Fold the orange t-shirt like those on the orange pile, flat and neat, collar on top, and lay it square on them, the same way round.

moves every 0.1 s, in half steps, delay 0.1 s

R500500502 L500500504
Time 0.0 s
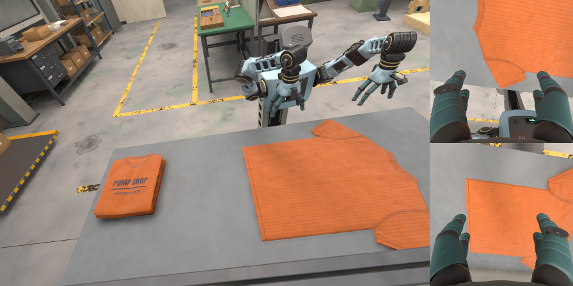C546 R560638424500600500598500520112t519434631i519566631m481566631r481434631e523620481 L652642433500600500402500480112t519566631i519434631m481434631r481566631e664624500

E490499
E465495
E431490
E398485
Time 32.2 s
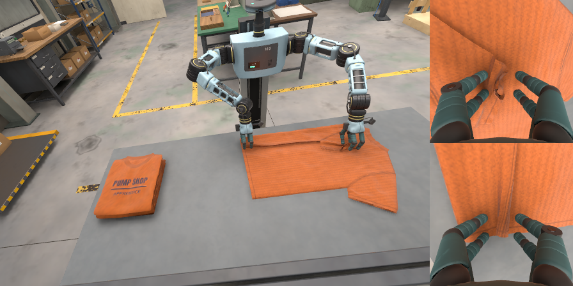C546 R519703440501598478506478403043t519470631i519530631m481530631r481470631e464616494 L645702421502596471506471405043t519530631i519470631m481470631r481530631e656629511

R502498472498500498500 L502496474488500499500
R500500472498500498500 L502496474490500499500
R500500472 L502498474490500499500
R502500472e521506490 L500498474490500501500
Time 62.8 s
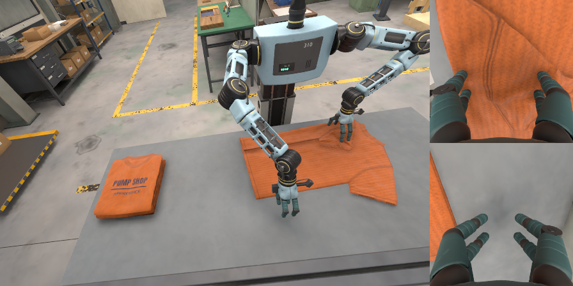C546 R546692341502597474506474404043t519470631i519530631m481530631r481470631e505603410 L644706451500600501510501400112t518566630i519435631m481437631r481567630e703608473

L498492502t500491503i500511503m500511503r500488504
L498482500t500483504i500524505m500524504r500475506
L500474494t500475504i500539503m500539502r500461504
L501468486t500474502i500540499m500540498r500459500
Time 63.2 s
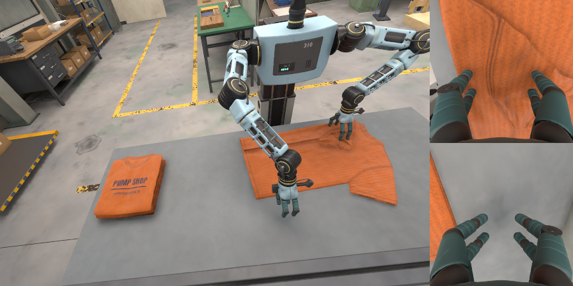C546 R546692341502597474506474404043t519470631i519530631m481530631r481470631e505603410 L643705451500600501510501400088t518554634i519449635m481451634r481552635e703608473

L500462474t500480499i500531495m500530495r500468496
L501460464t500490497i500516495m500515495r500484495
L502460454t500502498i500497499m500496499r500503498
L501460444t500494498i500496499m500496500r500503498
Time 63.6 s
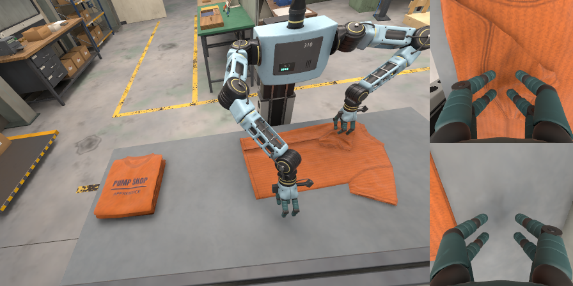C546 R546692341502597474506474404043t519470631i519530631m481530631r481470631e505603410 L644698446500600501510501400032t518532633i519483632m481483631r481518632e703605475

L503462436t500503498i500483499m500482500r500516499
L502464432t500497498i500491499m500491500r500508499
L502470432t500512499i500482500m500481500r500518500
L501474438t500522500i500475500m500475500r500525500
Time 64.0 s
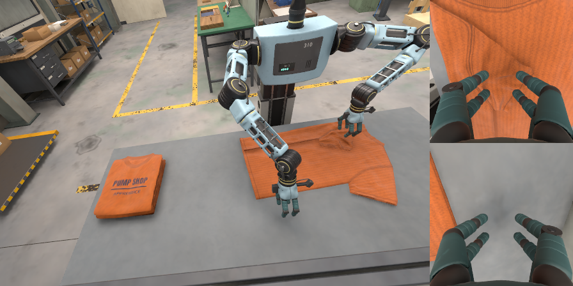C546 R546692341502597474506474404043t519470631i519530631m481530631r481470631e505603410 L644693436500600501510501400044t519531631i519471631m481471631r481529631e703605472

L501482458
L500490478
Lr500506499
hold
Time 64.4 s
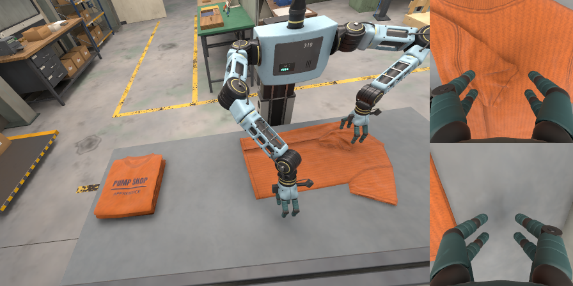C546 R546692340502597474506474404043t519470631i519530631m481530631r481470631e505603410 L645690429500600501510501400089t518553632i519448631m481448631r481552632e702604468

hold
R495500508502500500500i500499500m500499500r500501500 L501498482500502500500
R491502513t500502500i500498500m500498500r500502500 L503496462500506500500t500495500i500508501m500508501r500492501
R488504519504500500500t500501500i500499500m500499500r500501500 L503494442500510500500t500496500i500504500m500504500r500496500
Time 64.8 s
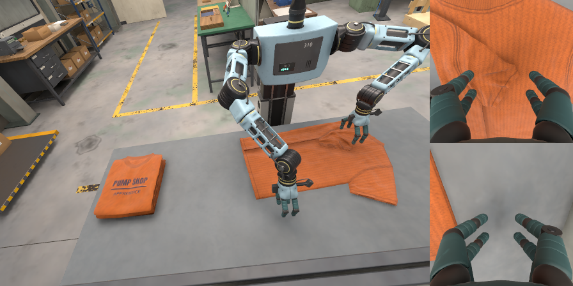C546 R546693341502597475506475403043t519471631i519529631m481529631r481470631e504603410 L645690427500600501509501400088t518552631i519448632m481448632r481552631e702604467

R484504521506498500500i500499500m500499500r500502500 L504492429498512500500t500496500i500504500m500504500r500496500e486496455
R482504526506498501500r500501500 L505492419498514500500t500496499i500503499m500503499r500497499
R480504528508498501500t500502500i500498500m500498500r500502500 L507494413498516500500t500497500i500505500m500505500r500495500
R480506530508498501500t500501500i500499500m500499500r500501500 L506496407498518500500t500488500i500519499m500519499r500481499
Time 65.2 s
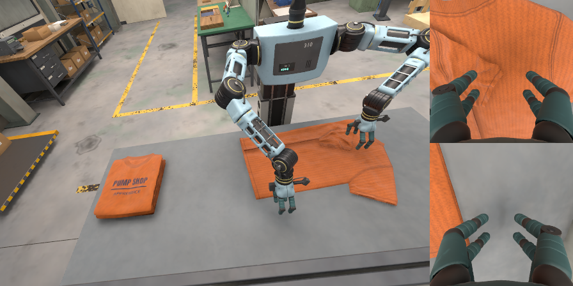C546 R544693344502597477507477403041t519471631i519529631m481529631r481471631e502602410 L646689416500600501503501400077t518547631i519453631m481453631r481547631e700604462

R478506530508498501500t500501500i500499500m500499500r500502500 L506496403498518500500t500495500i500504500m500504500r500495500
R479508532508498501500i500499500m500499500r500501500 L506498401498518500500t500499500
R477506532510498501500t500502500i500498500m500498500r500502500 L506498399498520500500t500494499i500507499m500507499r500494499
R475508534510498501500t500501500i500499500m500499500r500501500 L506502401498520500500t500497500i500501500m500501500r500499500
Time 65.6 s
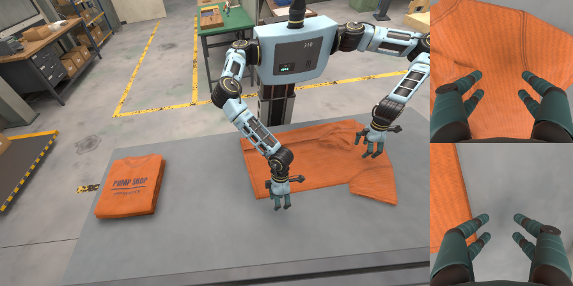C546 R540695350501598482508482402038t519473631i519527631m481527631r481473631e498602412 L647689398500600501491501400063t519540631i519461631m481461631r481538631e695605450

R475506534510498501500t500501500i500499500m500498500r500502500 L506504401498520498500t500495500i500503500m500503500r500497500e459504439
R475508536510498501500m500499500r500501500 L506508405498520498500t500496500i500506500m500506500r500494500e455506440
R477506536510498501500t500501500i500499500m500499500 L506510407498520498500i500503500m500503500r500497500e451508440
R477506536510498501500 L507512411498520500500t500495499i500508499m500508499r500492499e449514446
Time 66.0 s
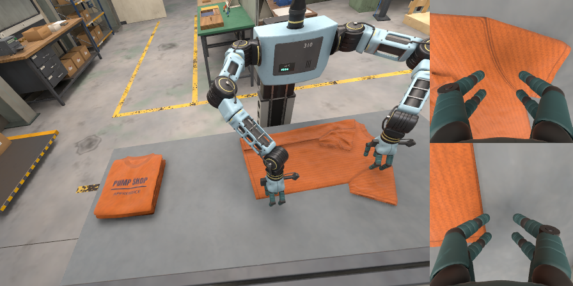C546 R536696355501599488509488401036t519474631i519527631m481526631r481474631e494601413 L649690382500600501479501402051t519534631i519467631m481467631r481533631e688606440

R477506534510498499500t500501500i500499500m500498500r500502500 L507514415498520500500t500496500i500502500m500502500r500498500e448516450
R477506534510500499500i500499500m500499500r500501500 L507516419498520500500t500495500i500508499m500508499r500492499e444518452
R479508532510500501500t500501500m500498500r500502500 L506518425496520500500i500502500m500502500r500498500
R479506532508498501500i500498500m500499500r500501500 L506520431496518498500t500495500i500509499m500509499r500492499
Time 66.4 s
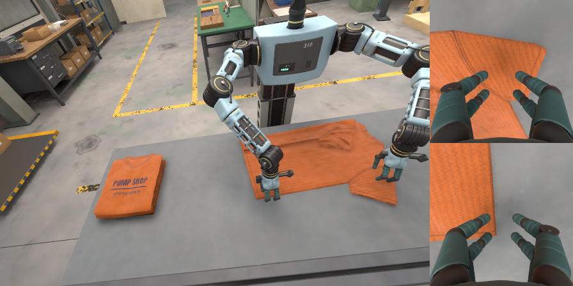C546 R532697360501600493510493401035t519475631i519526631m481525631r481475631e490601414 L650693368500600501468501405040t519529631i519473631m481473631r481527630e679609432

R480506530508498501500t500501500i500499500m500498500r500502500 L507520437496518498500i500502500m500502500r500499500
R482504528508498501500i500498500m500499500r500501500 L506522445498516498500t500495499i500508499m500508499r500492499
R482504526t500501500m500499500r500502500 L504520452498514498500t500497501i500501501m500501501r500499501
R486504523506498501500t500501500r500500499 L504518457498512498500t500495500i500508499m500508499r500493499
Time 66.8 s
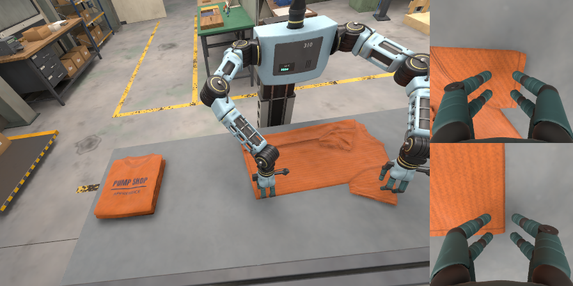C546 R529698365500600497511497401032t519476631i519524631m481523631r481477631e488601416 L651696358500600501460501409029t519524630i519478630m481478630r481522630e670612426

R488504519506498500500 L503518466498512500500t500499501i500499501m500499501r500501501
R491502513r500499500 L502512480
R495500508502500500500 Lm500496501
hold
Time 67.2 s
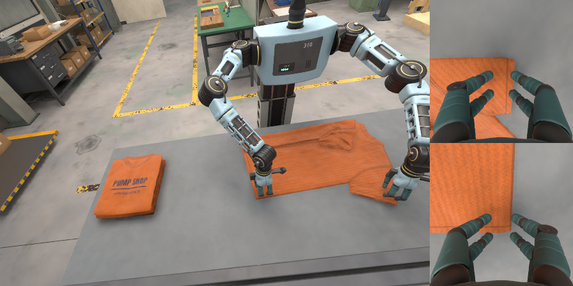C546 R528699367500600500512500401031t519477631i519523631m481523631r481477631e486601416 L651699353500600500455500411028t519523631i519478631m481478631r481522631e663615424

hold
Li500499500
L500498502
hold
hold
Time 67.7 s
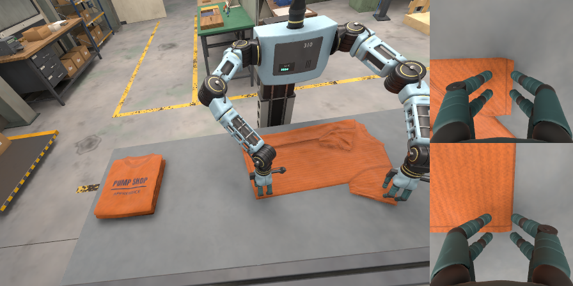C546 R528699367500600500512500401031t519477631i519523631m481523631r481476631e486601416 L651699353500600500455500411029t519523631i519477631m481477631r481522631e663615424

hold
R500504502 L500504504
R500508502 L500508504
R500514504 L500514504
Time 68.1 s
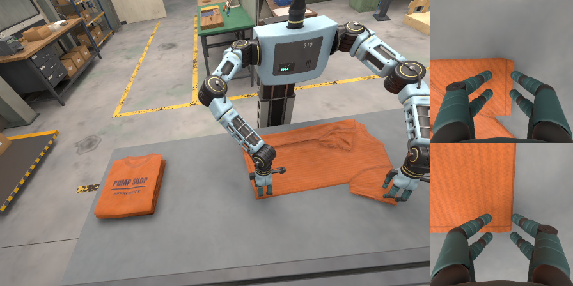C546 R528699367500600500512500401031t519477631i519523631m481523631r481476631e486601416 L651699353500600500455500411029t519523631i519477631m481477631r481522631e663615424

R500518504 L500516504
R500522504 L500520504
R500522502 L500522504
R500522502 L500522504
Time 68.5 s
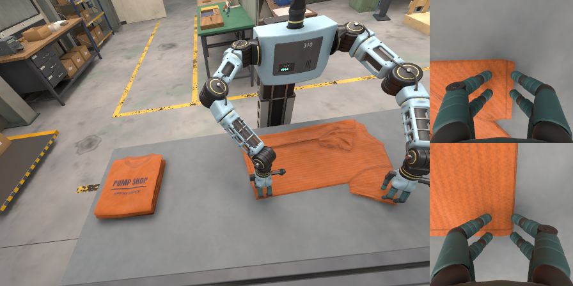C546 R528703367500600500512500401031t519477631i519523631m481523631r481476631e487604416 L651703353500600500455500411029t519523631i519477631m481477631r481522631e661617423

R498522502e514510495 L498520504
R498518502 L498518502
R500514504 L500514504
R500508502 L500510504
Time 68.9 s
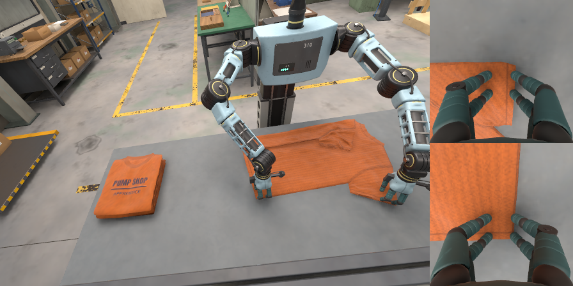C546 R527706367500600500512500401031t519477631i519523631m481523631r481476631e489605415 L651706353500600500455500411029t519523631i519477631m481477631r481522631e657620423

hold
R500504502
Lr500501500
hold
hold
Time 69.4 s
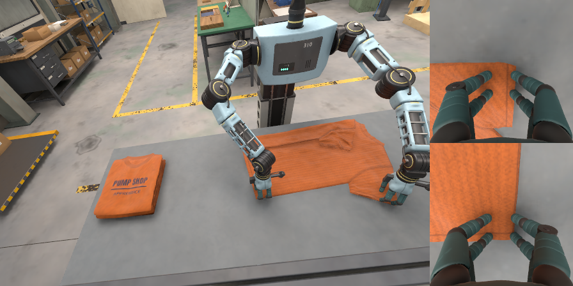C546 R527707367500600500512500401030t519477631i519523631m481523631r481477631e489605415 L651707353500600500455500411029t519523631i519477631m481477631r481523631e657620423

hold
R500504504t500503499i500496499m500495499r500504499 L500502506t500497499i500504499m500504499r500497499
R500504506t500508497i500488496m500487496r500512496e494510504 Lt500493498i500510497m500510497r500490497
Rt500515495i500477492m500477491r500523492 L503502508t500487495i500519493m500519493r500481493
R499502508t500521491i500469485m500469484r500531485 L503500508t500482493i500527488m500527488r500473488
Rt500518492i500474486m500474486r500527486 L503498510t500482492i500527486m500527486r500474487
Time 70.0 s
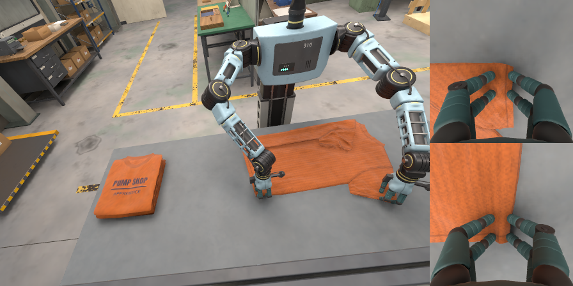C546 R528707368500600500512500401005t519488628i519509627m481508626r481491627e488606416 L651707353500600500455500411008t519513628i519489627m481489627r481511627e658620423

R499498510t500512495i500483491m500481490r500520490 L503496510t500488495i500518491m500518491r500483492
Rt500511497i500485493m500483492r500518492 L503496510t500489496i500515493m500514493r500486494
R499500508t500513495i500482491m500480489r500521489 L503498510t500488496i500517492m500516492r500484493
R499500508t500514494i500480489m500478487r500522487 L503498510t500487495i500518491m500517491r500483491
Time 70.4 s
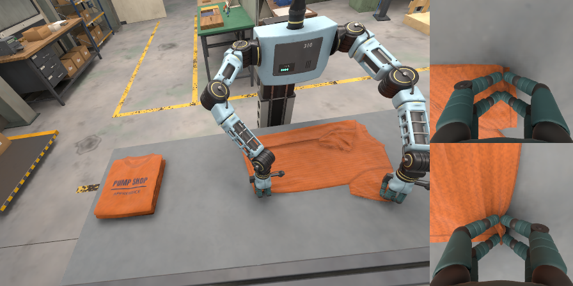C546 R527707369500600500512500401000t519491628i519506626m481508627r481492627e488606416 L652707354500600500455500411000t519510627i519494626m481494626r481505626e660620424

R499500508t500516493i500478487m500476486r500524486 Lt500485493i500521488m500521488r500481489
R499500508t500517492i500477486m500475485r500525485 L503498508t500484492i500522487m500522487r500480488
R499500508m500474484 L503498510t500483492i500523486m500523486r500479487
R499500508t500517491i500475485r500526484 Lt500482491i500524485m500523485r500478486
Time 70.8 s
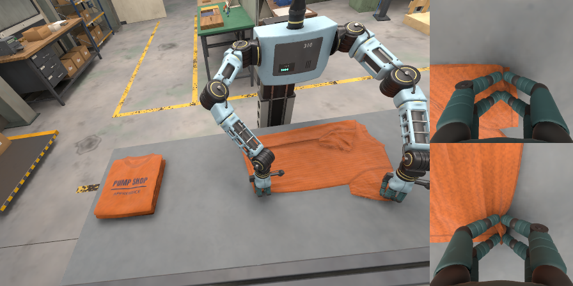C546 R527707370500600500512500401000t519491628i519507627m481508628r481492628e487606416 L652707355500600500455500411000t519509628i519494627m481495627r481505627e662619424

R499500508 L503498510m500524485
R499500508 Li500525484r500477485
R499500508m500473483 L501498508
Lm500524484
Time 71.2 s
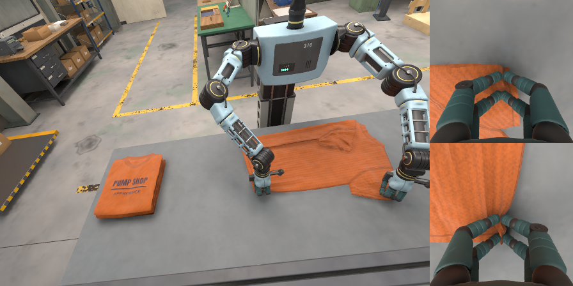C546 R527707370500600500512500401000t519491628i519506627m481508628r481492628e486605417 L653707356500600500455500411000t519509628i519494627m481495627r481505627e663619425

L500498506
Rr500527483
hold
Rt500518491
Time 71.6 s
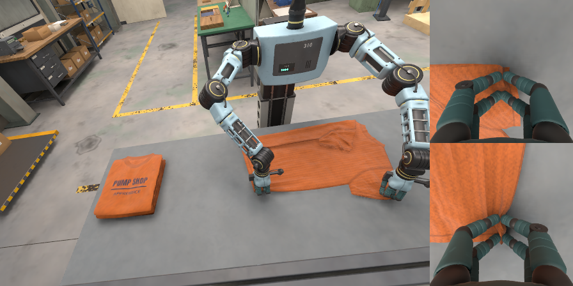C546 R527707371500600500512500401000t519491629i519506627m481507628r481492628e486605417 L653707356500600500455500411000t519509628i519494627m481495627r481505627e664619425

hold
Ri500475484
hold
hold
hold
hold
L500498504
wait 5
R500496504 L500492504
R500492506 L500486506
R499488506 L501480508
R499484506 L499476508
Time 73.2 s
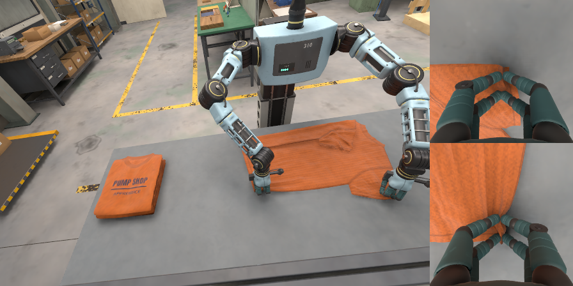C546 R527706371500600500512500401000t519491629i519506627m481507628r481492628e486605417 L653706356500600500455500411000t519509628i519494627m481495627r481505627e665618426

R499482506 L501472508
R501480508 L499470508
R499480508t500518490 L499470508
R499480506 L499472508
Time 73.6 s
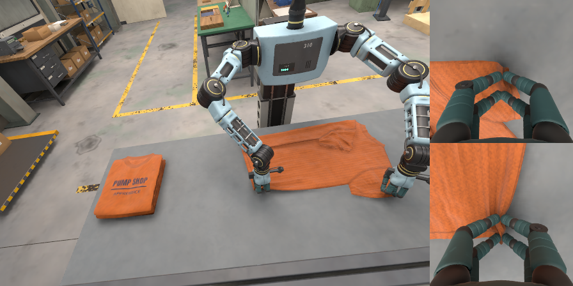C546 R527704372500600500512500401000t519491629i519506627m481507628r481492628e484603418 L653702357500600500455500411000t519509628i519494627m481495627r481505627e669615426

R499482506 L499474508
R499486506 L501480508
L500486506
L500492504
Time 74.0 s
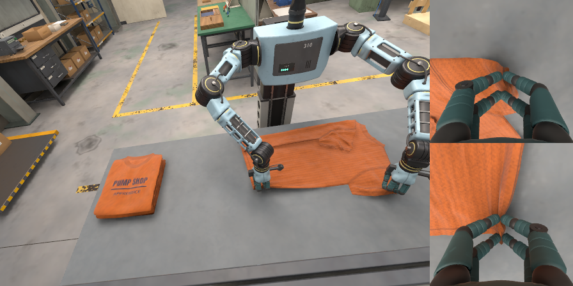C546 R527701373500600500512500401000t519491629i519506627m481507628r481492628e483602418 L653698358500600500455500411000t519509628i519494627m481495627r481505627e671613427

R500498502
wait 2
R500498502
hold
R500496504 L498490504500498500500
R499492506 L497478508500494500500
